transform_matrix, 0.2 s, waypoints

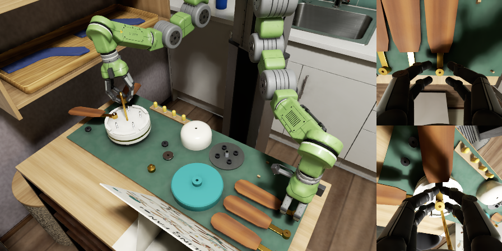R 531 -67 146, -3 22 -98, -80 58 15, 0, tips 19 -6 147, 18 9 147, -18 17 146, -18 -15 146. L 337 593 56, 0 0 -100, -95 -31 0, 29, tips 19 23 146, 18 -22 146, -18 -22 147, -18 22 146. Base. Camera 812 760 786, -41 -59 -69, -81 59 -3
right matrix: -0.595 -0.803 -0.028 0.531 -0.788 0.576 0.216 -0.067 -0.157 0.151 -0.976 0.146; gripper: 0.000; thumb: 0.019 -0.006 0.147; index: 0.018 0.009 0.147; middle: -0.018 0.017 0.146; ring: -0.018 -0.015 0.146
left matrix: 0.310 -0.951 -0.002 0.337 -0.951 -0.310 0.001 0.593 -0.002 0.002 -1.000 0.056; gripper: 0.029; thumb: 0.019 0.023 0.146; index: 0.018 -0.022 0.146; middle: -0.018 -0.022 0.147; ring: -0.018 0.022 0.146
base: 0.000 0.000 0.000

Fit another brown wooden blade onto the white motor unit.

right matrix: -0.595 -0.802 -0.044 0.525 -0.803 0.591 0.077 -0.069 -0.036 0.081 -0.996 0.144; thumb: 0.019 0.008 0.139; index: 0.018 -0.014 0.135; middle: -0.018 -0.003 0.138; ring: -0.018 0.006 0.137
left matrix: 0.310 -0.951 -0.002 0.337 -0.951 -0.310 0.001 0.593 -0.002 0.001 -1.000 0.056; index: 0.018 -0.023 0.147; middle: -0.018 -0.022 0.146
